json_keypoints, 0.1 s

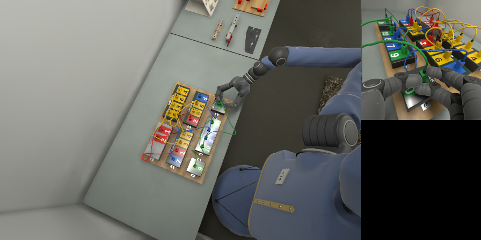R 459 -371 919, 47 71 -53, 86 -51 8, 0, tips 0 -9 157, 15 19 165, -15 -1 156. Base. Camera 434 118 2005, 17 -28 -95, -92 -39 -5
{"arm": {"points": [403.1, -455.3, 982.5, 450.6, -365.5, 917.8, 467.8, -375.7, 919.4], "thumb": [0.0, -9.5, 157.4], "index": [15.2, 18.7, 165.4], "middle": [-15.2, -0.8, 156.4]}, "base": [0.0, 0.0, 0.000]}

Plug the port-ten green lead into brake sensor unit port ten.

{"arm": {"points": [402.2, -454.5, 979.6, 449.5, -364.8, 914.8, 466.7, -374.9, 916.3], "thumb": [0.0, 7.2, 145.6], "index": [15.2, -7.4, 149.3], "middle": [-15.2, -8.7, 151.5]}}
